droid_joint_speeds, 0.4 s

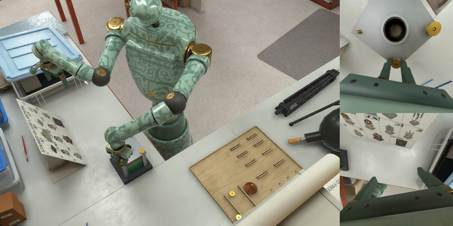R joints 81 -23 63 109 33 152 35, 408 -399 1121, 0 0 -100, 0 -100 0, 110. L joints 96 11 -117 62 -98 79 -151, 565 99 957, 0 0 -100, -7 100 0, 26. Torso joints 394. Base. Camera 1028 661 2142, -54 -33 -77, -50 87 -2

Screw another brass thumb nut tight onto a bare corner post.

[0.00, 0.00, 0.00, -0.01, 0.00, 0.00, 0.00, 0.00, -0.03, -0.01, 0.03, -0.04, -0.03, 0.04, 1.18, 0.66, 0.000, 0.000, 0.000, 0.000]
